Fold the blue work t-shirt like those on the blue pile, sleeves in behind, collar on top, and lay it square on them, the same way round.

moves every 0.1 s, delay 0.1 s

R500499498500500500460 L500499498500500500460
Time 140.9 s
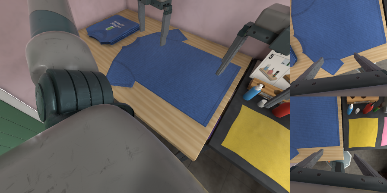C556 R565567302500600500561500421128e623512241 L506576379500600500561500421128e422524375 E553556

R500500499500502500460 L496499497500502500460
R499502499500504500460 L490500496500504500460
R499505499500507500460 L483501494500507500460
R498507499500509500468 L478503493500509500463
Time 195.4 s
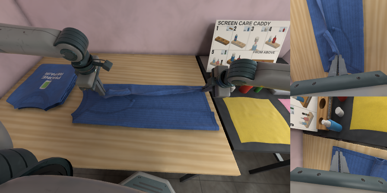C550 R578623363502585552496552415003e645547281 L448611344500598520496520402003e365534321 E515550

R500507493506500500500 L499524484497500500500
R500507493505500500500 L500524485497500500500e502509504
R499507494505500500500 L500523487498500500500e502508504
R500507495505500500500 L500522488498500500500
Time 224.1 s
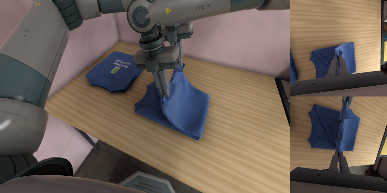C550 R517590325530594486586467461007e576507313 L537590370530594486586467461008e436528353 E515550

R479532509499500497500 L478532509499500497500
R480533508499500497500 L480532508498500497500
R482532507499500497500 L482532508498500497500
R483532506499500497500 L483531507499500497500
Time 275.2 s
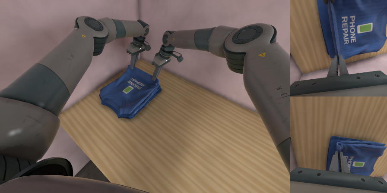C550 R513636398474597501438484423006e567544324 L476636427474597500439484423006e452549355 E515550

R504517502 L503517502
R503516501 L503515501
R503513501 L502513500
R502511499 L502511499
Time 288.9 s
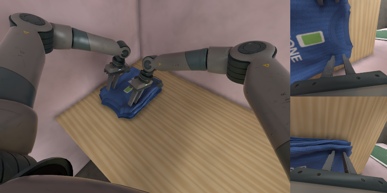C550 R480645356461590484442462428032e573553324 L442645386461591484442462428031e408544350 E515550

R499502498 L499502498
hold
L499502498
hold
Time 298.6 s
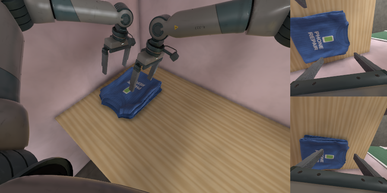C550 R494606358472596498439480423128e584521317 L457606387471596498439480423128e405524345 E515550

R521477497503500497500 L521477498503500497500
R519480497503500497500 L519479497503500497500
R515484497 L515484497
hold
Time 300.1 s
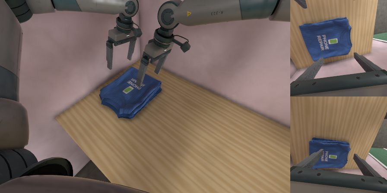C550 R502598357475597502438486423128e589512312 L465598387475597502439486422128e408518344 E515550

done
